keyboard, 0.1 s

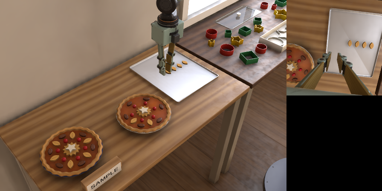R 100 893 1176, 0 100 -1, 77 1 64, 27. Camera 998, 0 67 74, 100 1 0

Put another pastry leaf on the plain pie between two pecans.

> d5 f5 w21 q2
